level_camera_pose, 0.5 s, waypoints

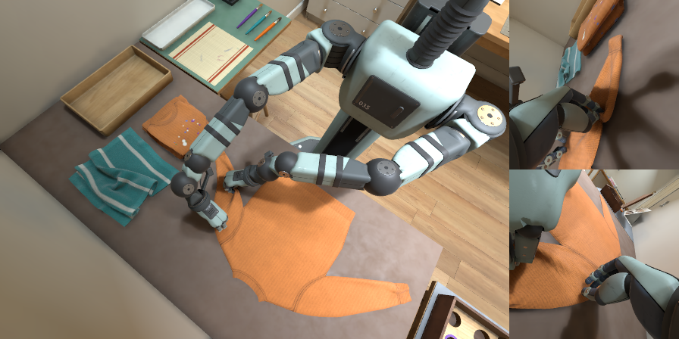R -61 812 147, 1 100 -3, 76 -3 -65, 6, tips 13 30 105, 17 49 106, 3 49 105, -11 49 102. L -14 822 262, -3 99 -13, 99 1 -16, 0, tips 11 -45 99, 18 -47 106, 0 -47 105, -10 -41 103. Base. Camera 1616, 6 93 37, 100 -7 0
R485703287501600497576497435006t500500500i500500500m500500500r500500500 L497705316497599487599501484000t500500500i500500500m500500500r500500500 B500500500

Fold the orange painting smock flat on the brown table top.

R485706287502600497577497436036t500485500i500514500m500515501r500515500 L497706315498599486599500484000t508475481i497525486m504512494
